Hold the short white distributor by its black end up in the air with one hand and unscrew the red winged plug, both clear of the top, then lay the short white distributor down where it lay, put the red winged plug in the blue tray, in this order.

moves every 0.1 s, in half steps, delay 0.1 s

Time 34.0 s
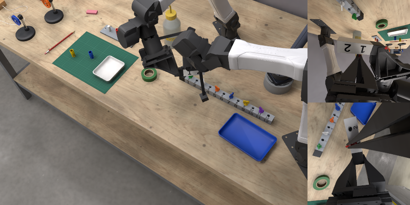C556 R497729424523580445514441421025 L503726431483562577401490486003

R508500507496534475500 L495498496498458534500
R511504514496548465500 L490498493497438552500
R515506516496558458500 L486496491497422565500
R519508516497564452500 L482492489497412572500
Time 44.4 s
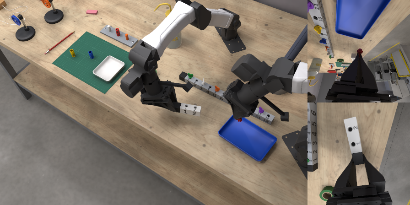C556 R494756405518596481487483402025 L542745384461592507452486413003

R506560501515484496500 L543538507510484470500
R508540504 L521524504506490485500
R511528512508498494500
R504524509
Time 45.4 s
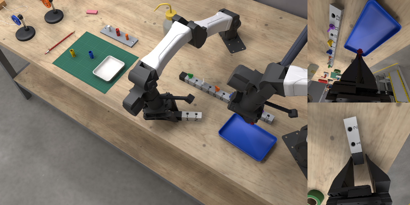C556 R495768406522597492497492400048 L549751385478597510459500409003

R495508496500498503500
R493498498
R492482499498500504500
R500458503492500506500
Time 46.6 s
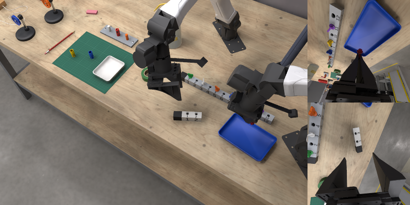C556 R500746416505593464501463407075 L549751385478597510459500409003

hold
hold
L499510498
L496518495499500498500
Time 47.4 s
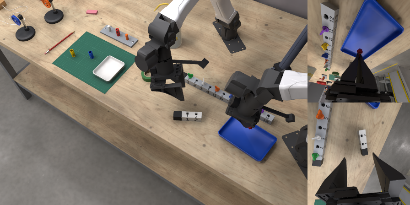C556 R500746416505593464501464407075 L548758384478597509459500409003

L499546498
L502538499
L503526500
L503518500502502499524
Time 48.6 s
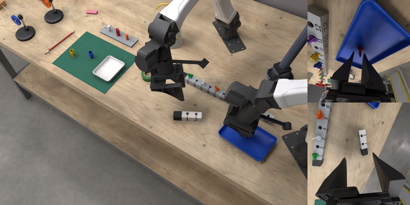C556 R500746416505593464501464407075 L548766383478597510459500409027

L515436496501500502540
L530432490501500502540
L542438486500500500536
L540456487
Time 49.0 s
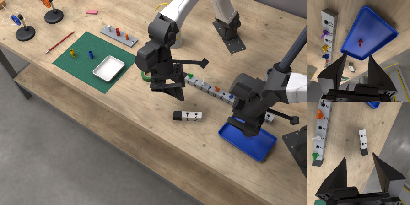C556 R500746416505593464501464407075 L552755382477597511458500409072

L528474491
L516486495
hold
hold
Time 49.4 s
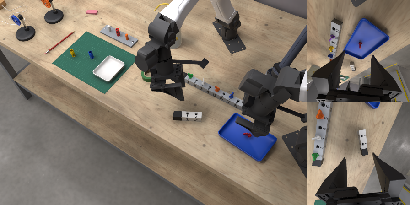C556 R500746416505593464501464407075 L557750380478597510458500409075

hold
hold
hold
hold
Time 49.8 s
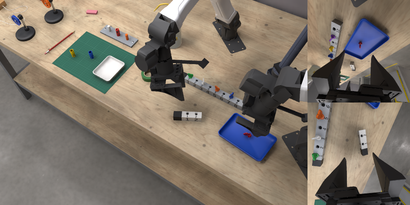C556 R500746416505593464501464407075 L557750380478597511458500409075

hold
hold
hold
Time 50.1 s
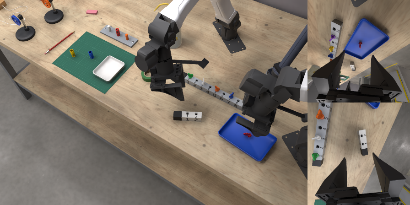C556 R500746416505593464501464407075 L557750380478597511458500409075

hold
hold
hold
hold
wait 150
done
